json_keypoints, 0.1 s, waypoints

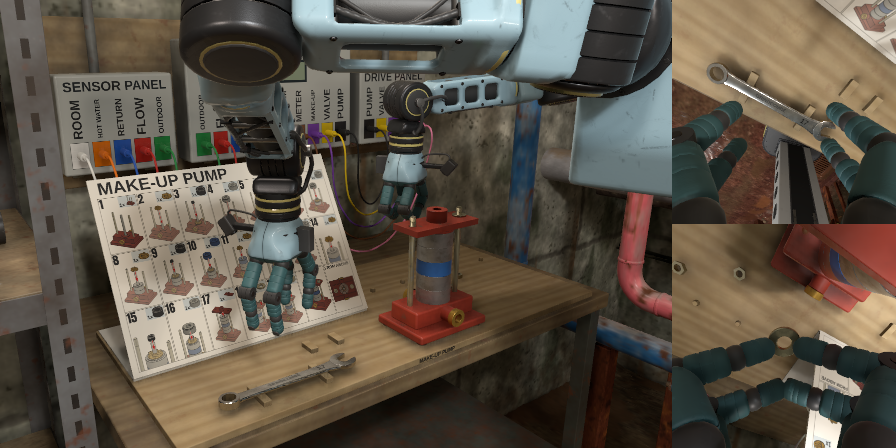R 473 -103 161, 1 0 -100, -27 96 0, 11, tips 18 -14 108, 19 14 109, -19 6 108, -19 -6 108. L 439 238 122, 0 -1 -100, 29 -96 1, 68, tips 18 43 131, 19 -42 131, -19 -42 131, -19 42 131. Base. Camera -110 757 464, 63 -73 -28, -76 -65 0
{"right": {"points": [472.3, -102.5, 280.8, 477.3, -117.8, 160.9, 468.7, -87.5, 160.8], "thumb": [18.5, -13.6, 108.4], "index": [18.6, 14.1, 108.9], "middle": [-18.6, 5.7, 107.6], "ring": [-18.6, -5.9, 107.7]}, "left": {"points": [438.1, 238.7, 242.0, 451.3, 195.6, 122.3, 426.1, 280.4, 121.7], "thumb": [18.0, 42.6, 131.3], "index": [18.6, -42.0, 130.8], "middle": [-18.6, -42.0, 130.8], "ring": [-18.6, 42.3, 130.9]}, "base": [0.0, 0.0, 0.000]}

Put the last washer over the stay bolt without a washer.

{"right": {"points": [414.2, -4.5, 360.8, 419.3, -13.5, 240.9, 409.5, 3.8, 240.8], "thumb": [18.4, -9.0, 105.4], "index": [18.6, 6.8, 104.5], "middle": [-18.6, 1.1, 104.5], "ring": [-18.6, -1.0, 104.4]}, "left": {"points": [438.4, 238.3, 242.2, 451.8, 195.4, 122.5, 426.2, 279.7, 121.8], "thumb": [18.1, 42.3, 130.9], "index": [18.6, -42.4, 130.8]}, "base": [0.3, 0.2, 0.000]}
